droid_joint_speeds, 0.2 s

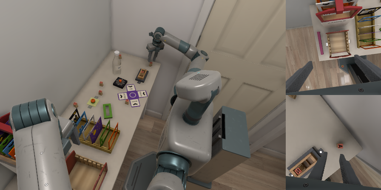R joints 128 106 -113 106 -101 101 48, 358 -710 98, 9 -8 -99, -74 -67 -1, 37. L joints -15 134 45 112 137 -92 47, 424 303 405, 0 0 -100, 0 -100 0, 128. Torso joints 672. Base. Camera 190 431 989, 10 -64 -76, -95 -29 11

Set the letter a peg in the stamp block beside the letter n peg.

[0.05, 0.05, -0.20, -0.08, -0.10, -0.19, -0.24, 0.71, 0.00, 0.00, 0.00, 0.00, 0.00, 0.00, 0.00, 0.00, 0.001, 0.000, 0.000, 0.00]
